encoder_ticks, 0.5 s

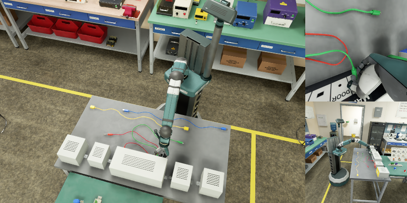R joints -30 56 59 41 -119, 713 339 895, 78 -15 -61, -45 55 -71, 2, tips 23 34 106, 19 57 108, 6 45 63. Torso joints 581. Base. Camera 1216 769 2369, -45 -41 -79, -68 73 0
1703,2683,2722,2516,692,2,23,34,106,19,57,108,6,45,63,581,0,0,2048

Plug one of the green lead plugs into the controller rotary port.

1703,2679,2728,2491,716,0,19,51,96,22,39,96,6,45,63,581,0,0,2048
